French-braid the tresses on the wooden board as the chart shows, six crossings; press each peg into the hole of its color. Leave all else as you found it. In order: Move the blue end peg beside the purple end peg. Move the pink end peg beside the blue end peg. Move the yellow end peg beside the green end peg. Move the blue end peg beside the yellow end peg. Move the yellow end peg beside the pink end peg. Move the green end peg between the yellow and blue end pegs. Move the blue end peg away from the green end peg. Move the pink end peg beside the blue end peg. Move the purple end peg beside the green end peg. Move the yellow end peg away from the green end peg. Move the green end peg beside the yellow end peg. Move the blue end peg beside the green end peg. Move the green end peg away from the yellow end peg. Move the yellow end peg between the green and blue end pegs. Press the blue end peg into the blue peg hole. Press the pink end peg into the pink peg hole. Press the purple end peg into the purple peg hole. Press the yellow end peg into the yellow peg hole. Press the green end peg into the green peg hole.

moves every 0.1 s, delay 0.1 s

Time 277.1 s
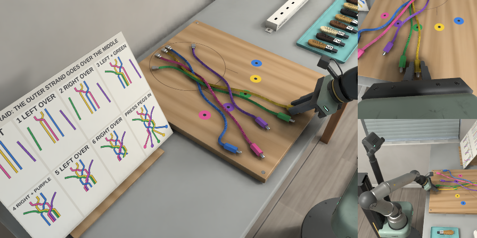C548 R580681426441575529543500590017e701618430

R503473503498499499500
R507463509498497497500e508511519
R510457517499495496500e508514523
R513458525499493496500e510516524
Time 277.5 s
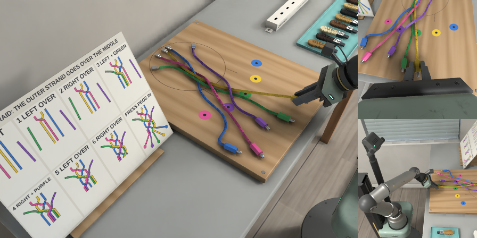C548 R581670427442577526541501591017e703621434

R515463531499492497500e510518525
R517469538499491497500e510521526
R517475542500490498500e508522526
R516482545500489499500e506523527
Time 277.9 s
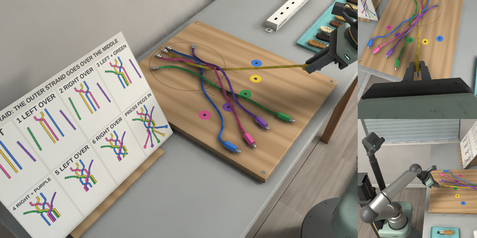C548 R588654441443581517529501596017e708630446

R515490546500488499500e505524527
R516508542501489501500e511530525
R516526534501492503500e518537522
R511539522501495504500e522538516
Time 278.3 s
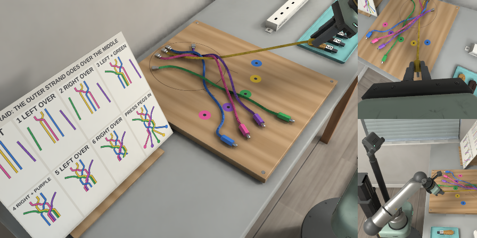C548 R595651460441581506511501599017e712642458

R505547511501497505500e522535510
R504548503501499506500e523532504
R504544499500500506500e522528500
R503533498e515519499
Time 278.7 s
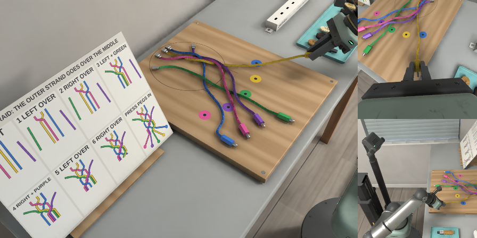C548 R599667467436577504506500600017e722658463

R501522499500500501517e507510500
R500511499e502505501
hold
hold
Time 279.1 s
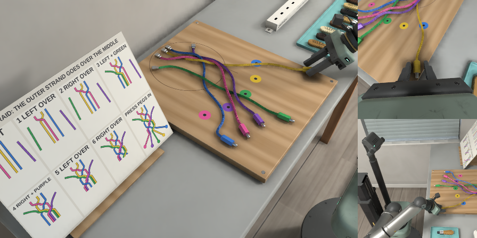C548 R600681466432574504506500600034e726664463

hold
hold
R499489499
R498478496500501500500
R491480483500505500500e492474490
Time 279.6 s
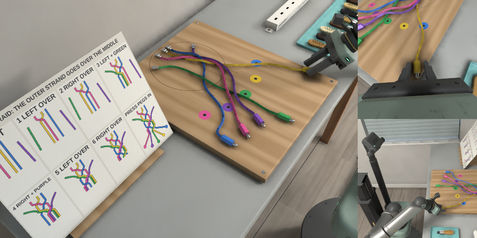C548 R599679466433574504506500600034e725663463

R483487469500510500500e488461482
R479493461500512500500e484454475
R478496459500512500500e481452471
R478498458500512500500e477453467
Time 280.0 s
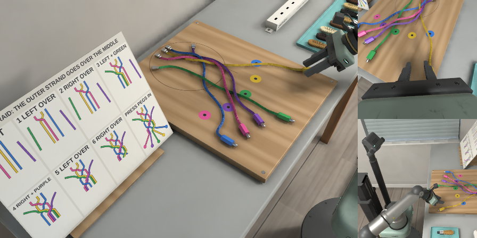C548 R593672454434574513519500598034e720647455

R478499457500512500500e474455465
R478498458500512501500e471458464
R478498459500511501500e468462463
R479499460500511500500e467468465
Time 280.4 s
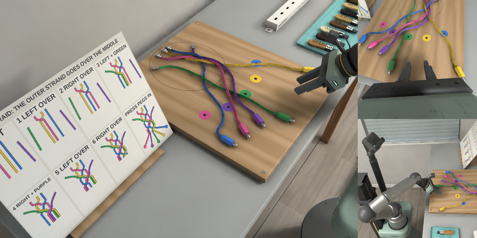C548 R583671436437574526537500593034e708626440

R481499463500511500500e467475469
R485499471499508500500e474482477
R490499481499505500500
R495499491
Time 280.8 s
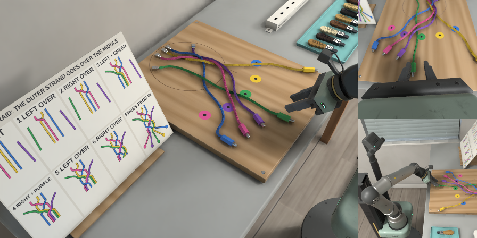C548 R575671420442574535552500586034e694614426

hold
hold
hold
R498511502500502501500
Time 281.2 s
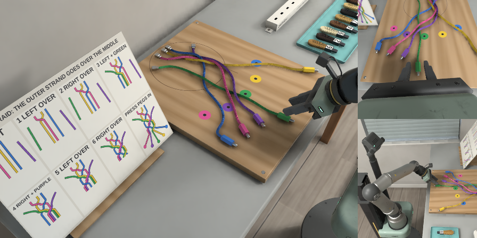C548 R573671417443574536553500585034e692613424

R496522503501503501500
R496523502
R499518501
R500510501
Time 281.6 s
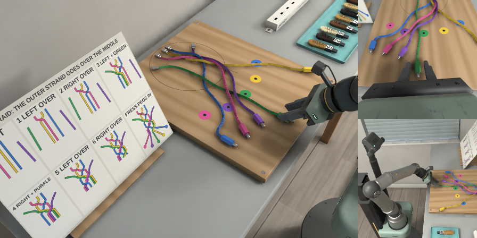C548 R572678418443573538555500583034e689611420

hold
hold
R500500500500500500466
hold
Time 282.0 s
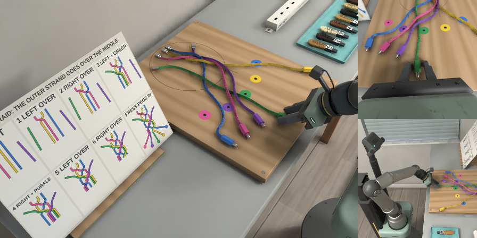C548 R572681419443573538555500583034e689611419

hold
hold
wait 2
R501487501499500499500e503503509
R502474504498499497500
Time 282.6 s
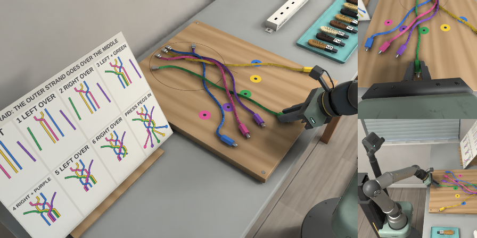C548 R572681419443573538555500583016e689611419

R504464510497496496500
R506458518498494496500
R509459527498492497500e516514526
R509464533498489497500e514516531
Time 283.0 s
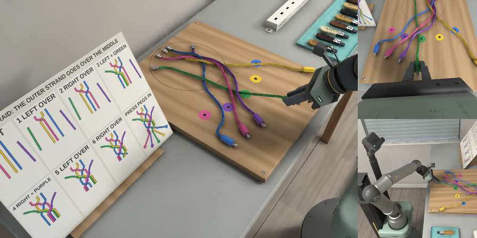C548 R574665423445577532551500586016e694614427

R510469539499487497500e513517532
R510474542500486498500e510519532
R509481545500485499500e508522534
R508489545500485499500e506524535
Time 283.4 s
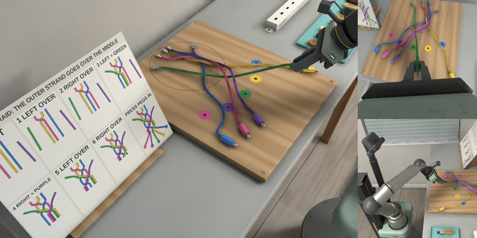C548 R578651440443580520533500594017e699622441

R511508540500486501500e512529534
R513527532501488503500e521534530
R512540520501493505500e525533521
R510547508501497505500e526528511
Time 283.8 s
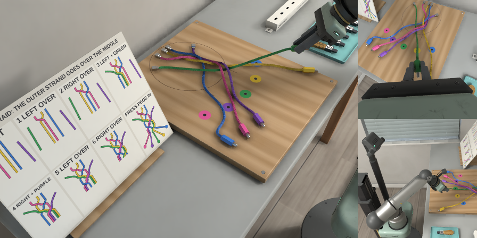C548 R583652456440580508514501599017e705636456

R507547501501499506500e524523504
R504543498501500506500e520518500
R503533497500500503500
R502521498500500501517
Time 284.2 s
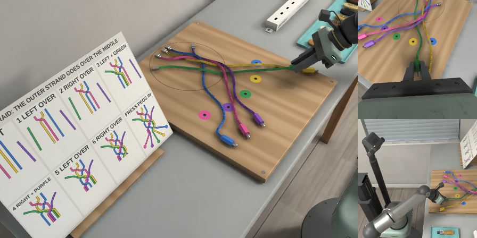C548 R586675459432573506509500600017e715646459

R500510500500500500500
hold
hold
R500500500
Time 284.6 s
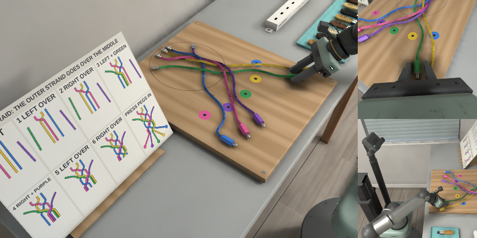C548 R587681459432573506509500600034e717647459

hold
hold
R499488498
R496478495500501500500
R485481483500505500500e485476490
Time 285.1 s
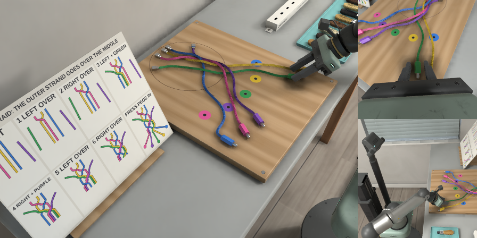C548 R586677458432573506509500600034e717646458

R474489471500509501500
R468495464501510502500
R468497463501510502500e466454461
R468498462500510501500e462459460
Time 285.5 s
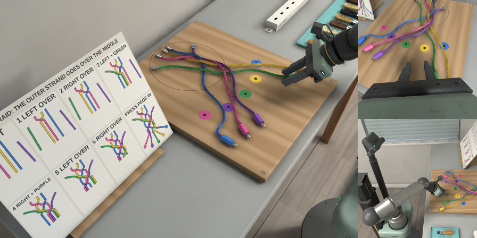C548 R575673445432572516522500597034e707631448

R468498462500510501500e460463457
R468499463501510502500e459468456
R467499463501511502500e458474456
R468498463500511502500e458481458
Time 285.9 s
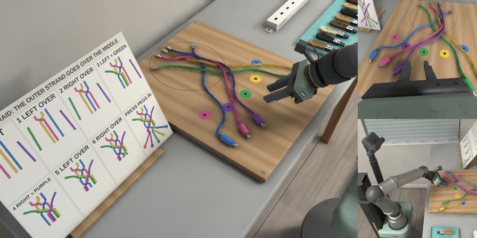C548 R560672429434570527538499593034e689614430

R468498463500510502500e458486461
R468498463501510502500
R468499462501510501500
R470498463500510501500
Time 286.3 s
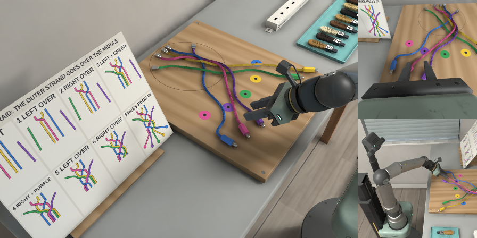C548 R546671412438568539553499585034e669607411

R472498466500509502500
R478499474501507502500
R485500483501504501500
R492499492500502500500
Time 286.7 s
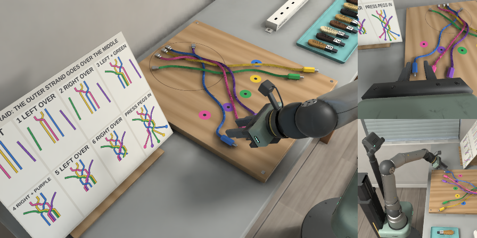C548 R535671399442567547563500578034e653607396

hold
hold
hold
R498512502500500501500
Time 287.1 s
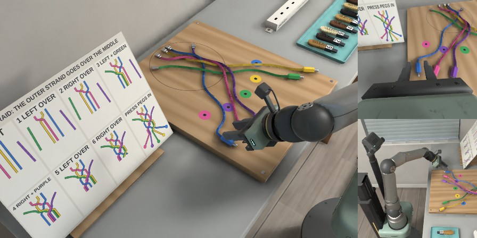C548 R533671398443567547564500577034e651607394

R496523504
R496523504
R499518502
R500510500
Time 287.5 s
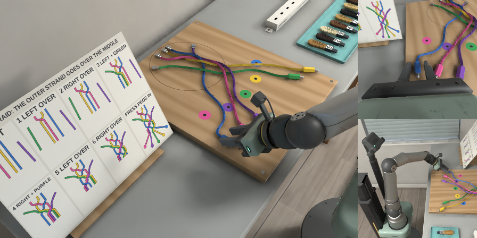C548 R532679399443567548564500577034e648608392

hold
hold
R500500500500501500466
hold
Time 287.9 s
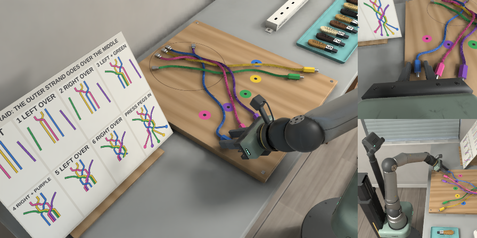C548 R532680399443567548564500577034e647608392

hold
hold
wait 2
R504488499499499498500
R509475499498498497500
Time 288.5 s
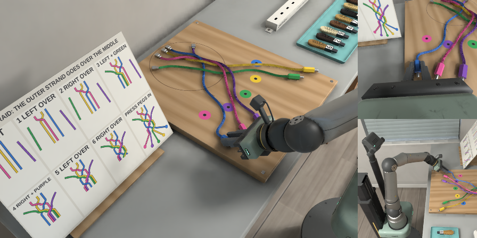C548 R532680399443567548564500576016e647608392

R518466503497496496500
R526463507497493495500
R534466512497491495500
R539472516497490496500e543502542
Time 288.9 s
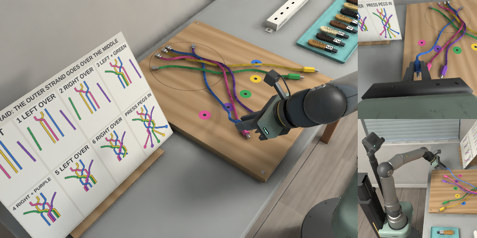C548 R541665401444572540558500582016e658606400

R542477520498489496500e544506546
R542481523498489496500e544511545
R541485527498489497500e543516544
R539487531499488497500e540520544
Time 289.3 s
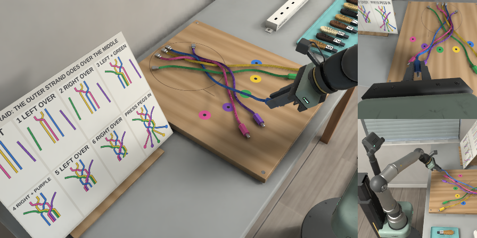C548 R560655410442577527543500590016e678609419

R536489535499488497500e536523542
R534491538499488497500e532527541
R533495540500488497500e530530540
R531501540500488498500e528533537
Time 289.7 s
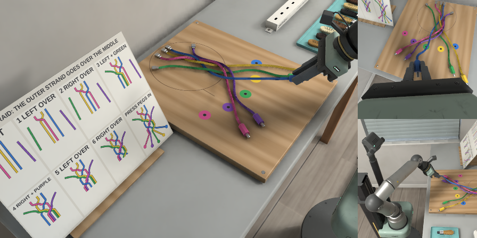C548 R576650426441579515525500597017e695619439

R529511538500489499500e527535534
R527521535500490500500e527537530
R521534527501493501500e526535523
R513543518501496502500e523530515
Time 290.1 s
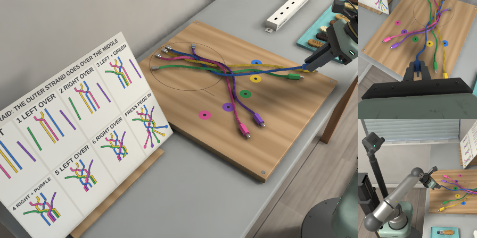C548 R589657442439579505509500600017e708635454

R505546507500498503500e519522507
R501543500500500504500e515515502
R500533498e509509500
R500522499500500501517
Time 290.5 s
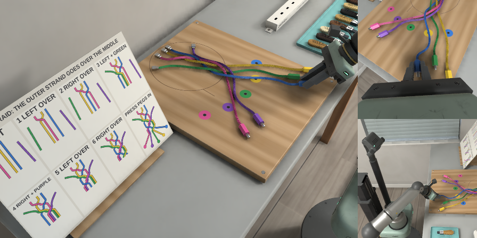C548 R591677444436576504506500600017e716646458

R500511500
hold
hold
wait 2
R500488501
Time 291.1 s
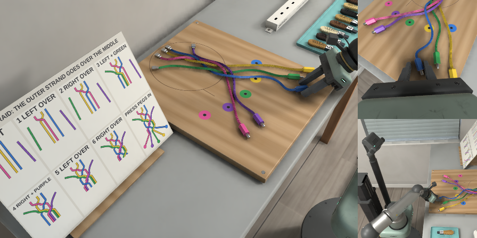C548 R591681444435576504506500600034e717647458

R499478505500501500500
R497478518500504502500e499498500
R496484531501506503500e501501501
R496490531501506503500
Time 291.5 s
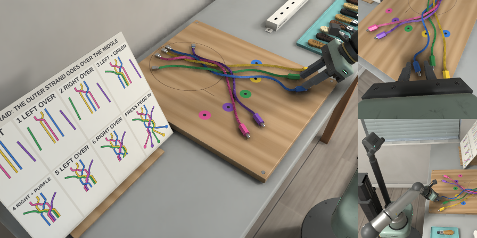C548 R590674448434575506509500600034e717646458

R497495523500504503500
R498498513500502502500
hold
hold
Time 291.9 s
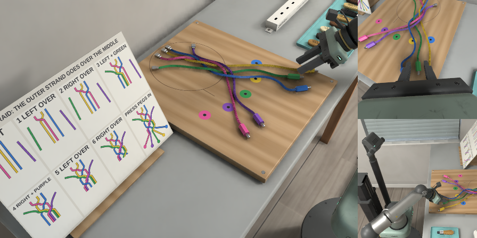C548 R589671458432573510515500599034e717647458

hold
R497511500
R494523500500499500500
R495524500e498503505
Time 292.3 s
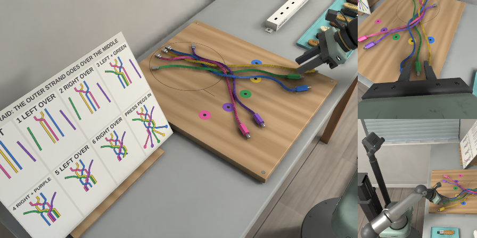C548 R589672458432573510515500599034e717646458

R499518500e500504504
R500510500
hold
hold
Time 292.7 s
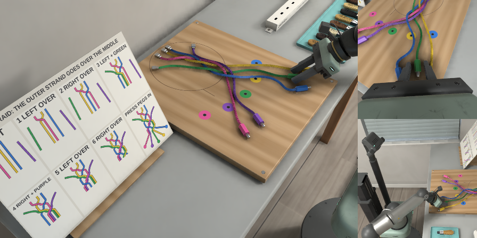C548 R587681458432573510514500599034e717647459

R500500500500500500466
hold
hold
hold
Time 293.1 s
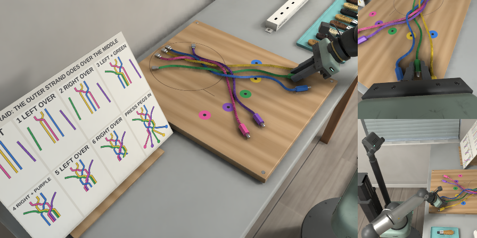C548 R587681458432573510514500599017e717647459

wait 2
R499488499500500498500
R497476497500501497500
R494467490499504496500e484479492
R491463482499507496500e480471485
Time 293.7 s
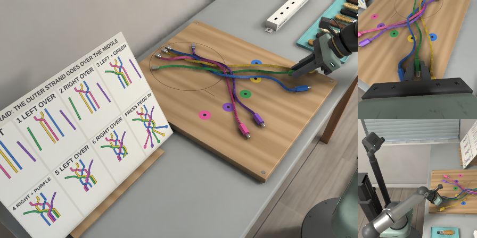C548 R587675458434574510515500599017e715645458

R488465473500509496500e477463476
R485470466500512497500e475461469
R483476462499514498500e474462464
R483483460499514498500e473466462
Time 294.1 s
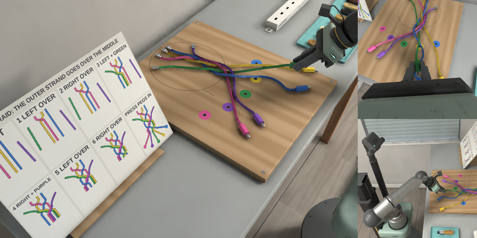C548 R582660447440578518529499596017e705630448

R484495459499514499500e474471463
R485508460500514501500e477477466
R490525470501510503500e486485475
R496539481502505504500e494492484
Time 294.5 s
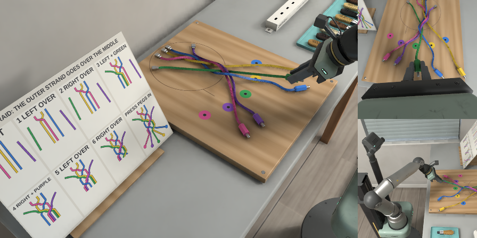C548 R574658429447579531549499587017e693616432

R500542492502502504500e500497490
R501540497502500504500e501498492
R502530500
R501519500501500501517
